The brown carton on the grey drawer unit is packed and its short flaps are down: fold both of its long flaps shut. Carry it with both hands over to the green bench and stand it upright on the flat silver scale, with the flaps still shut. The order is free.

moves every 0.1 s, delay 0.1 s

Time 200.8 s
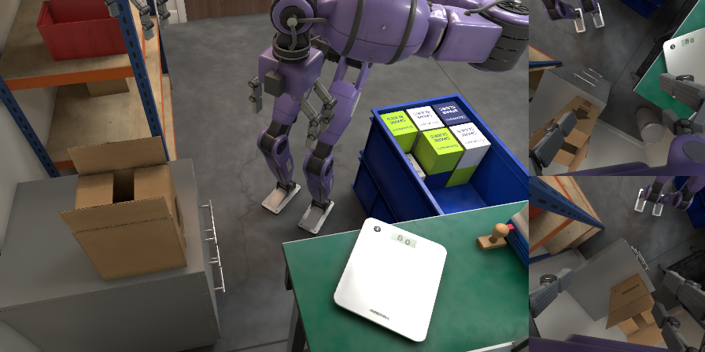C551 R426629475500600500583500444128e426541555 L513640400500600500583500444128e596591399

hold
R501501498500498500500 L498500498499501501500
R504502496499496501500e497503498 L496501496497502501500
R507503493498493501500e494507498 L493502493495502502500
R509505491497490501500e496505496 L490503489494503503500
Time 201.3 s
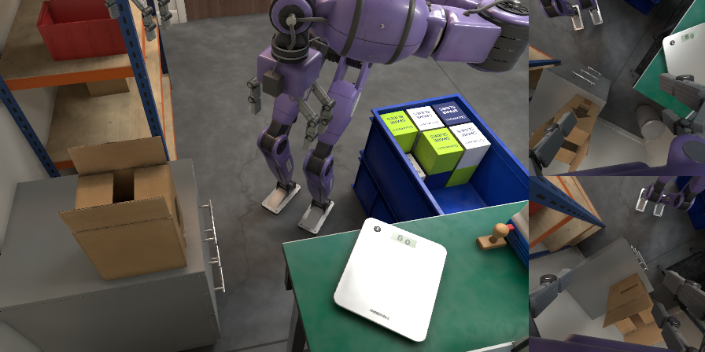C551 R427630473499600499585500448128e425542554 L511641399499600497582499442128e596591398

R511506488496487502500e499501493 L487504486492505504500
R514507485495484502500 L484504484489506505500
R515507484495482502500 L482504483488506505500
R514506485494482502500 L480504482489505505500
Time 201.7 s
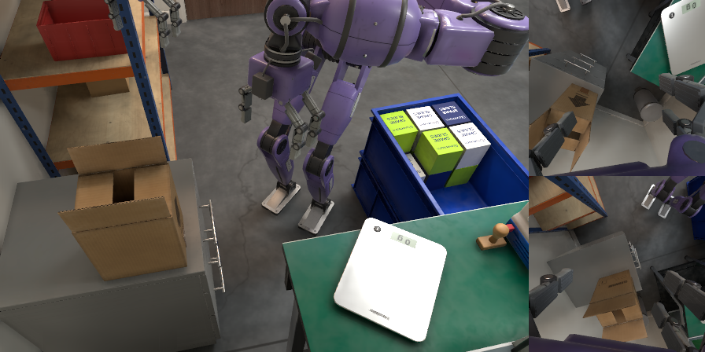C551 R432633467497600493595501468128e425542551 L505642393491598484577496436128e594592398

R513506486493483502500 L479504482489504505500
R513506488493483502500 L478504483488504506500
R512504489493483502500 L477504483488503506500
R512504490493483501500 L476503484488502505500
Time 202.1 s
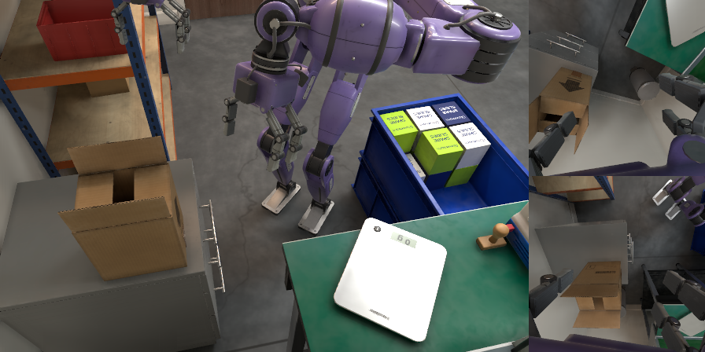C551 R438635461496598482600503495128e424542548 L495644385482593469573491432128e590595397

R510504492492483501500 L474502485489501505500
R508503494491484502500 L472502485490500505500
R507502496491484502500 L470501487490499505500e478506497
R507502497491484502500 L469500488490497506500
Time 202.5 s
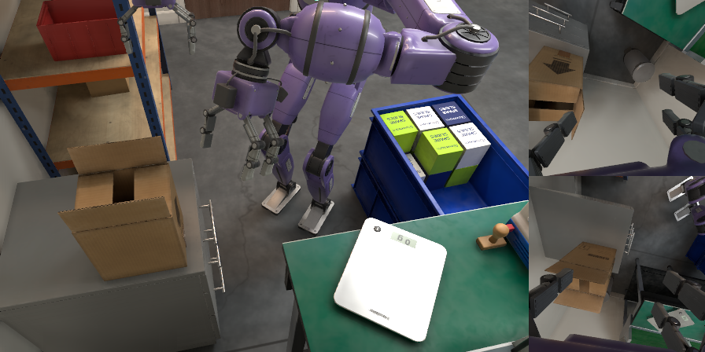C551 R442637458499595470598507520128e422545551 L483646379475586455573486433128e583599396

R506502499490485503500 L467499489492496506500
R505502501490485504500 L466499490494495505500
R503501502489485504500 L466496492495494505500
R500502504489486505500 L466495493496492505500
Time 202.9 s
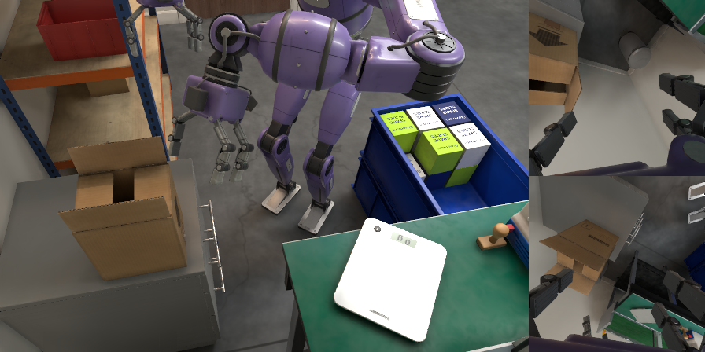C551 R445638457503590457589517541128e419551558 L468645374472578444579486440128e570602395

R495505507490487506500 L466493495499491505500
R489508509490488508500 L466493496501491505500e463500504
R481516511490489509500 L465491496503491506500e464497505
R472527514491490510500 L465489498506491507500
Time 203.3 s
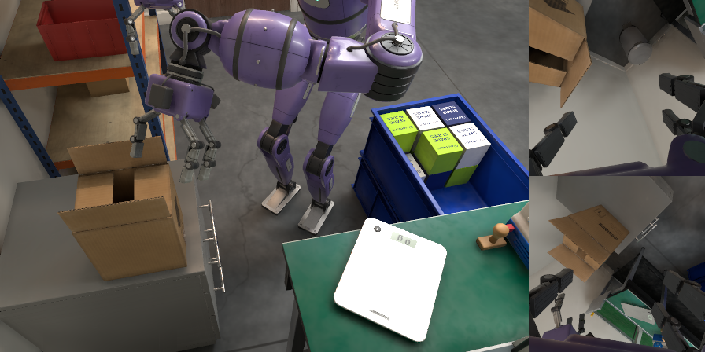C551 R441640461503582443576535554128e414565571 L453642372474576441587492451128e554604397

R471537518493492510500 L467488498509491507500
R475541521493494509500e508552539 L471488498510493507500
R480544521491496508500e514548540 L475489498512494508500
R483544518489497509500 L477488497513495509500
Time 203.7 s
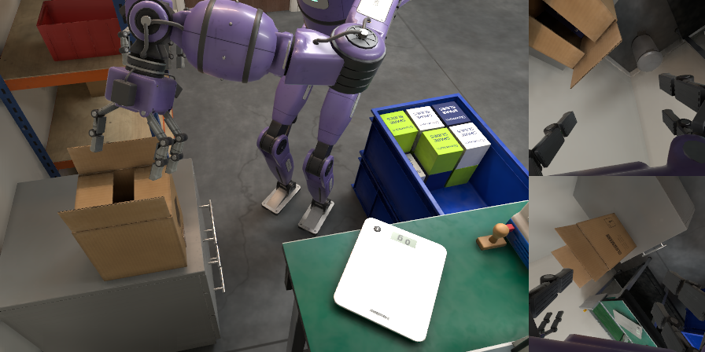C551 R430657469499575434563552558128e414591588 L439637372473582449593507463128e539603400

R486539508488499511500e520558530 L478487496513497509500
R487534496488501512500e523575521 L481492495514499509500
R489524484488503513500 L483491494513500510500
R490516478490506514500 L485493493513501511500
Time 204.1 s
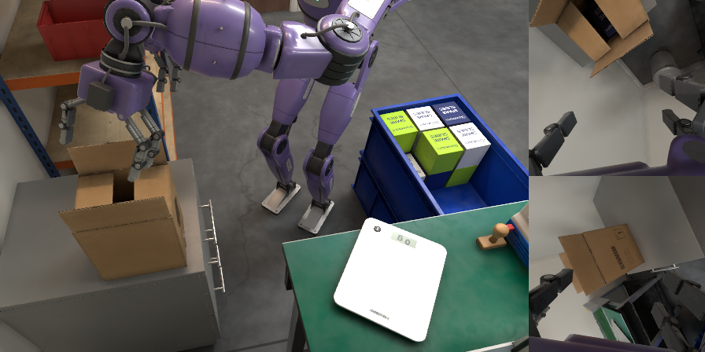C551 R423674471487561421551572547128e423617602 L429632370464587467592527471128e532601404

R491507474491509514500 L485493493512502511500
R492502472492510514500 L487495492512503511500
R494497471494512513500 L488496491511503512500
R495493470496513513500 L489498491510504513500
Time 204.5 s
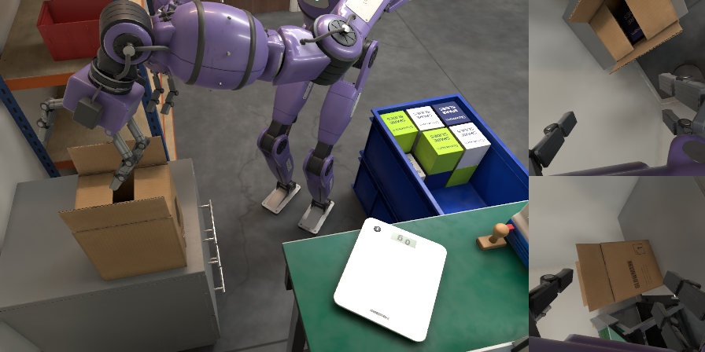C551 R419677459465545418537587532128e436651596 L423629367449585486585546475128e529602405

R497489470497514513500 L491499491510505514500
R498487471498515512500 L493500491510505514500
R499484471499516511500 L494501492508505514500
R500482472501516510500 L496501493507505515500
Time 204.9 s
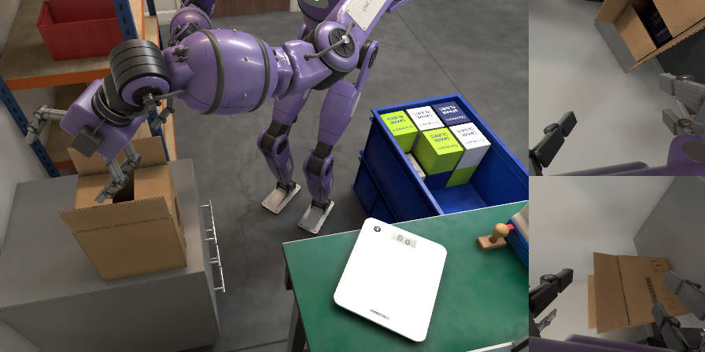C551 R418672446440533427525594523128e447674575 L419629363433574503572566478128e528605406

R501482474502516509500 L498503493506505516500
R502481475502516509500 L500503493505505516500
R502482478501515508500 L501503495505504514500
R502485482501513507500 L502503496504503512500
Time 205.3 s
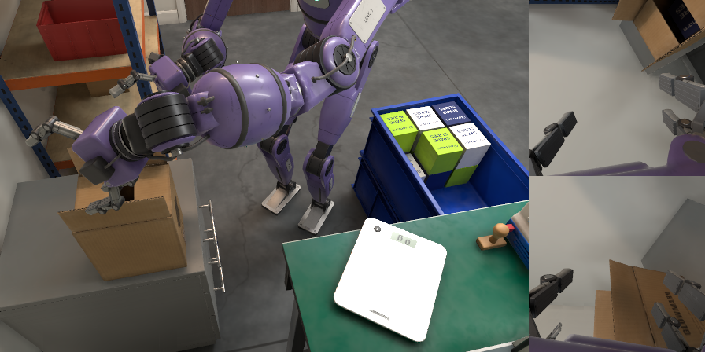C551 R418664435421525444516597521128e455684548 L418630360418555516552583481128e530612406

R501489487501510505500 L502503498503503509500
R501492491501506503500 L502502499502502506500
R500495494501503502500 L501500499501501504500
R500498498 L500500500
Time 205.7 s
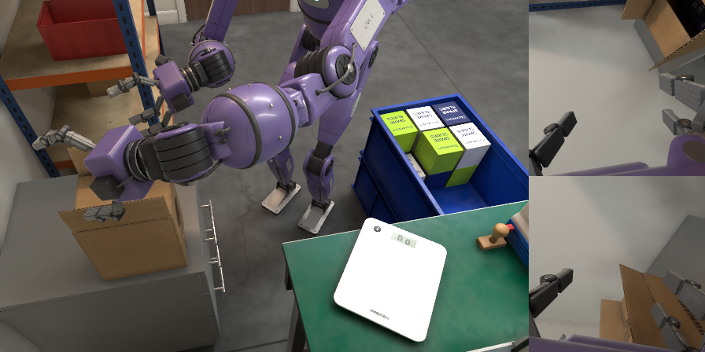C551 R419660430413520456512597521128e459685532 L419631359413544521541590483128e530616407

hold
hold
hold
R499499500 L500502500
Re499503497 L500505500e500506499
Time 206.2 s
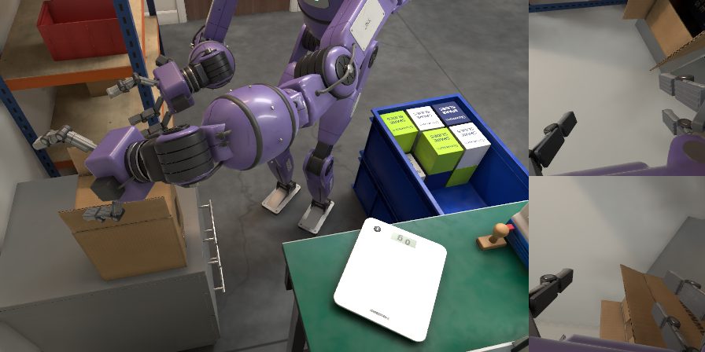C551 R419659429412520456512597521128e459685530 L419631359412543522540590483128e530616407

R500499500e499507494 L500509500e499512499
Re498510493 L500512500500500499500e499517500
Re497511491 L500512500e498520499
Re497513490 L500514500e499523499
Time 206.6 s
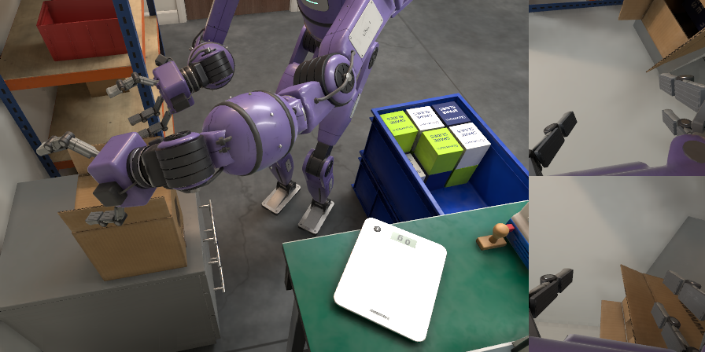C551 R419659429412520456512597521128e458687529 L419635359413544521541590483128e530621407

Re498515488 L499517500e499525499
Re497516487 L499518500e499526499
Re497516486 L500518500e499528499
Re497516485 L500518500e499528499
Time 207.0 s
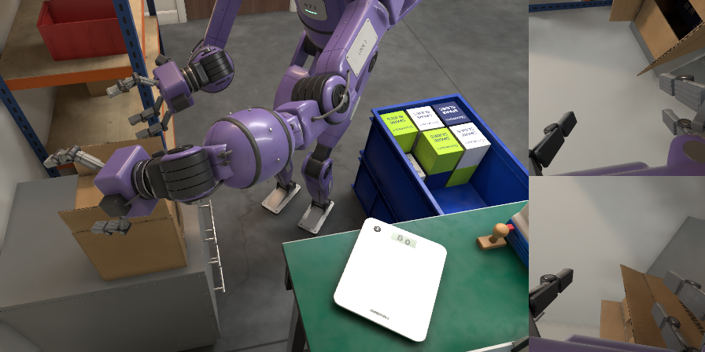C551 R419659429412520456512597521128e457694524 L419643359413544521541590483128e529632406

Re497516485 L500519500e499527500
Re497515485 L500519500e498526500
Re497514485 L499518500e498525500
R500500500e497513486 L499517500e499523500
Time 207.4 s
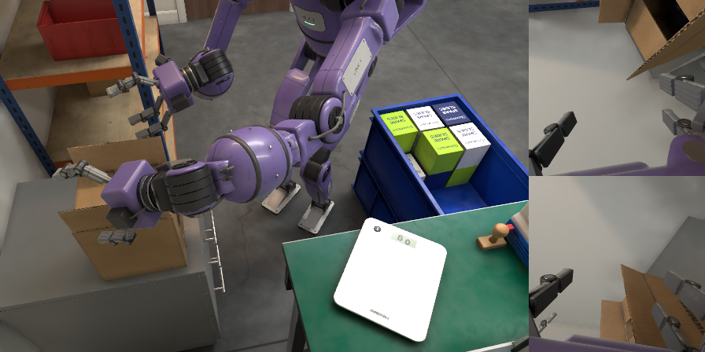C551 R419659429412520456512597521128e455701518 L419652359413544521541590483128e529644406

Re498511487 L500515500e499521500
R500500500e498509489 L500512500e499518500
R500501500e498507491 L500511500e499515501
Re499505493 L500507500e498512501
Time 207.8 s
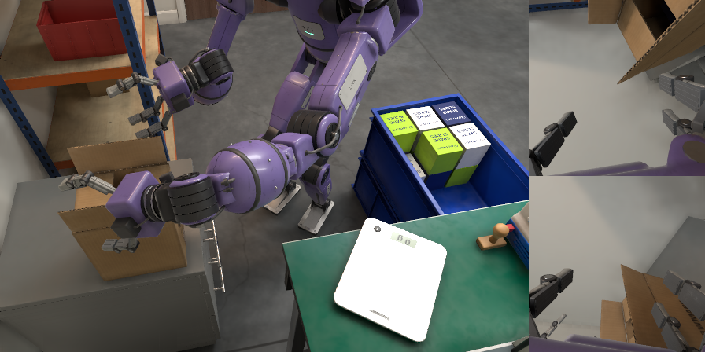C551 R419659429412520456512597521128e454707512 L419658359413544521541590483128e528654406

R500501500 L500505500e498507501
L500502500e498504502
Le499501502
hold
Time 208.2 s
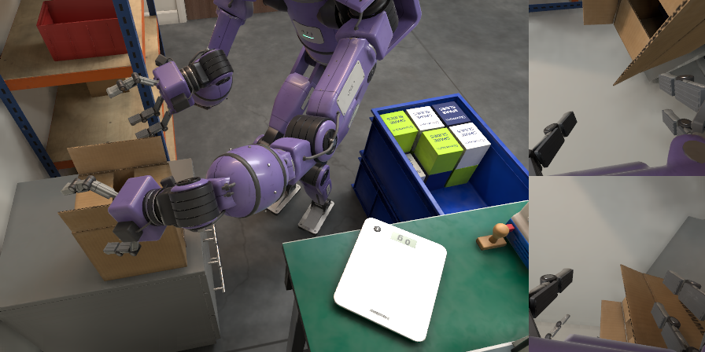C551 R419659429412520456512597521128e453709510 L419660359413544521541590483128e527657406

hold
L500502500500500500500
R500500499 L500501501
R501499494 L499499507
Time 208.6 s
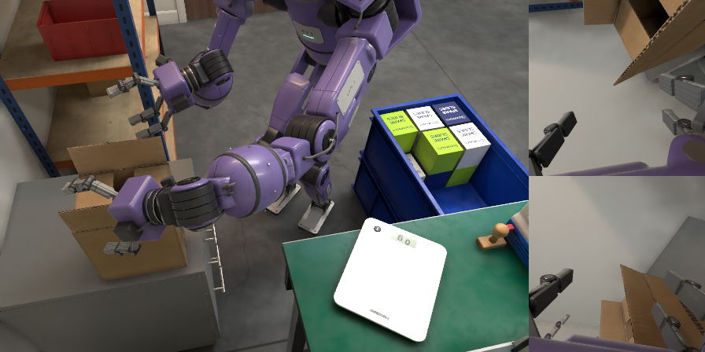C551 R419659429412520456512597521128e453709511 L419660359413544521541590483128e527657406

R503497488500501500500 L497499513
R505496482 L495499520
R506496478 L495499525500500501500
R506499476 L495500527
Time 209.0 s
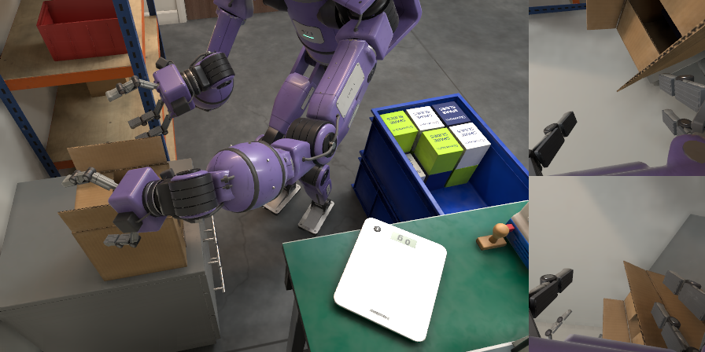C551 R420658424412520457512597521128e454707505 L418660365413544521541590483128e528662408

R506503476500500499500 L494502527
R505508477 L493506525
R504513479 L494512523
R504517483 L496518520
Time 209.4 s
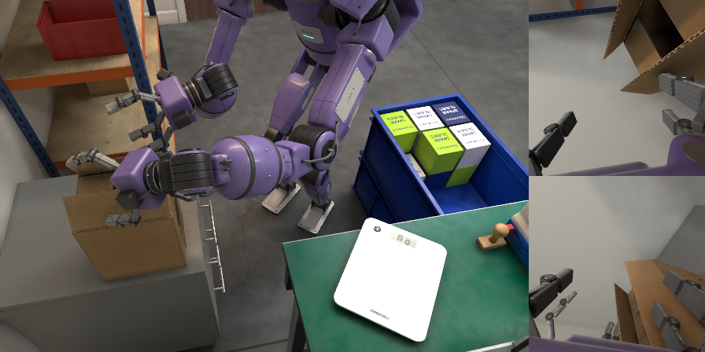C551 R422659414412521458513597521128e457705498 L416661376412543521540590483128e529670411

R503520487 L497521516
R502519491 L498519510
R501515495 L498516505
R501512498 L499513503
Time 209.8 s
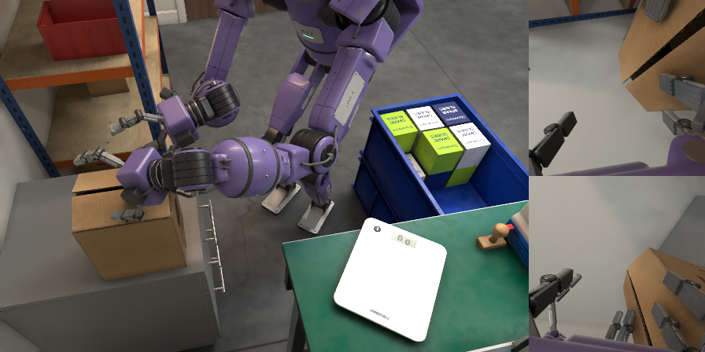C551 R423667407412520458513597521128e459706498 L414669384412543521540590483128e531678415

R501510500 L500511502
R500506500 L500506500
R500503500500500500500
hold
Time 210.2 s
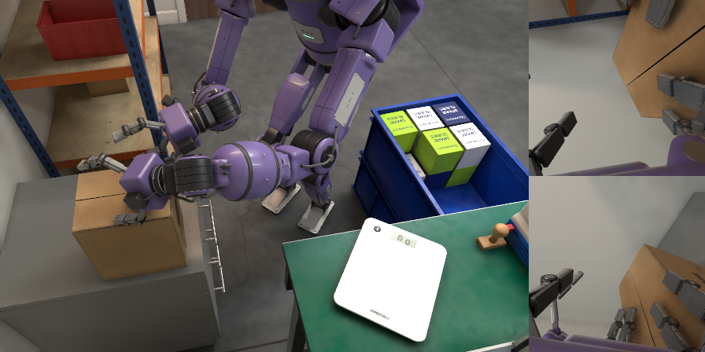C551 R423671407412520457512597521128e460707500 L414673384412543521540590483128e531680417

R500501499 L500501500
R500500500500500500497 L500500500500500500497
R500495502 L502495497
R500490506 L505490494
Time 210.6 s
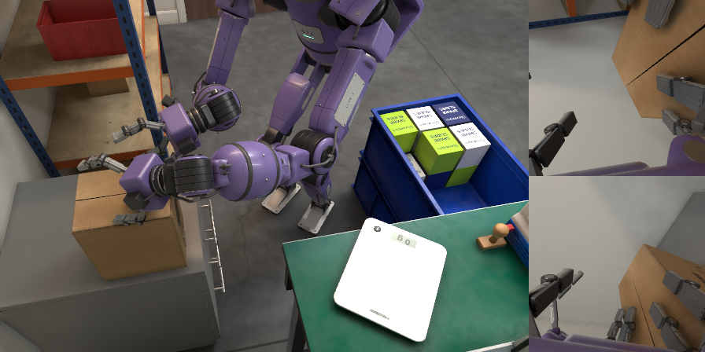C551 R423671407412521457513597521127e460707500 L414674384412543521540590483127e531680417

R500486514e493499503 L511486488
R501486523 L517486481
R501491532500500501500 L523492474501500497500
R501499537 L527498470503500494500
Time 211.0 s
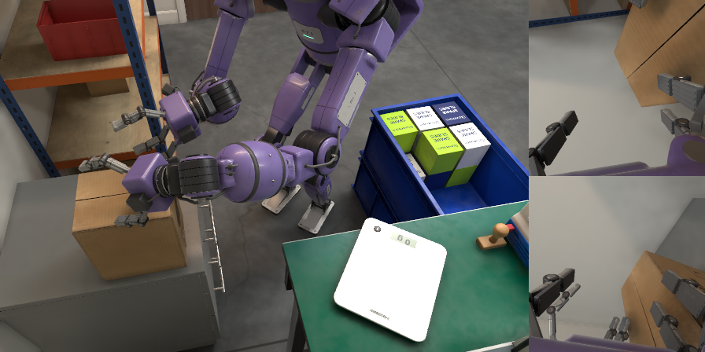C551 R424666413412521457513597521125e458707501 L419668379412543521540590483125e533676413

R501511535499501502500 L528503468503499493500
R501522529499501503500 L527509470503498492500
R500532517 L519523478503499492500
R499538507500501502500 L511536488503499492500
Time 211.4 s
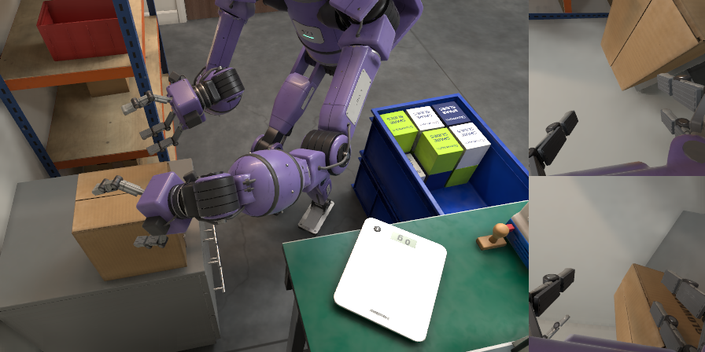C551 R425670428412518457510597520125e458712516 L431670365417551522550586487125e537669407

R500542501500500502500e501506527 L504543495503498491500
R501541500500500502500e501504524 L501544498503498491500
R500541500e503503521 L500544500503499492500
R500541500500500501500 L500544500503499493500
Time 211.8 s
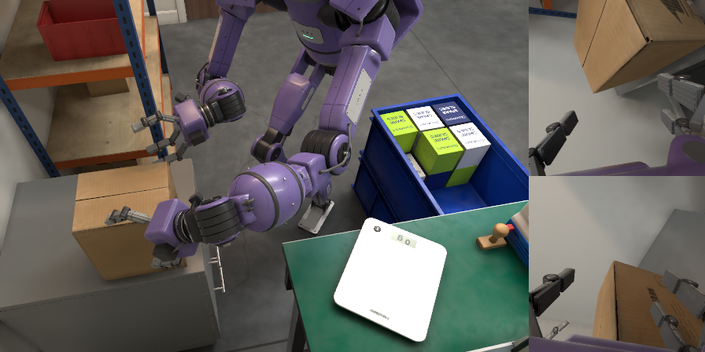C551 R425688430411515457507598520125e459715529 L433687362424560523561579492125e536669407

R500541499 L500544500502499495500
R500540499 L500543501
R502536497 L499538504
R502531495 L499532506
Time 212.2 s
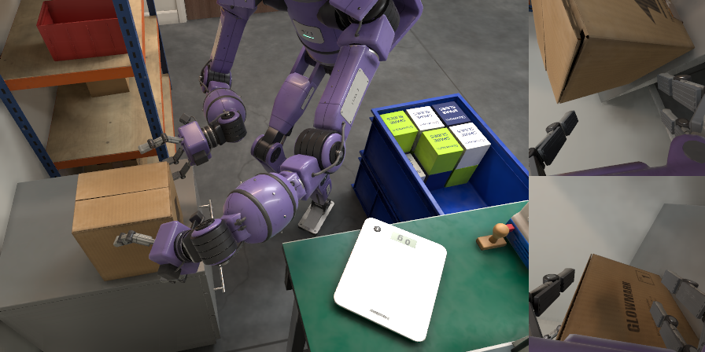C551 R425706429410514458506598519125e462717536 L433707362428565525566575495125e533671410

R501522494 L499524506
R501515495500500500500e499500497 L499517505
R501507497 L499508503
hold
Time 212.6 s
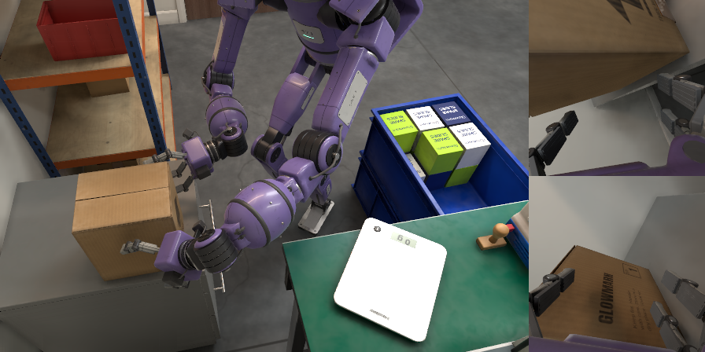C551 R425717427410513458506598519125e464717535 L433718364428565525566575495125e533675412

hold
hold
R501500496 L499500503
R502500492 L498500507
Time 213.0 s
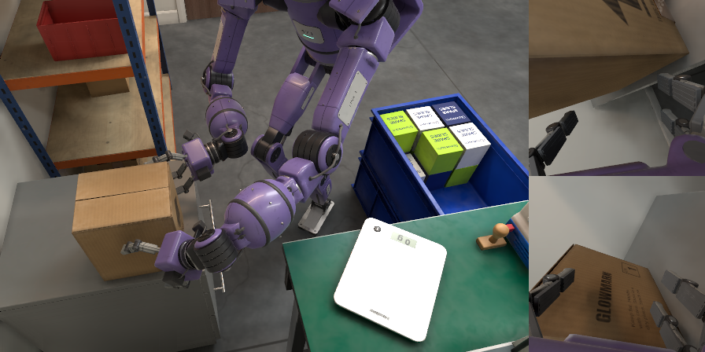C551 R425717427411514457506598519125e463717535 L433719365428565524566575495125e533675413

R502500492 L499500508
R501500493 L499500507
R501499493 L498500507
R502500493 L498500507
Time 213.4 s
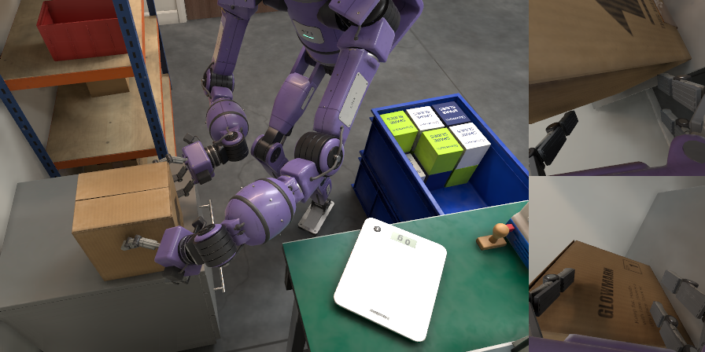C551 R426717423410514458506598519125e464717532 L432719368428565524566575495125e535678414

R502500494 L498500507
R502500492 L497500509
L497501509
R503499493 L497500509502501500497
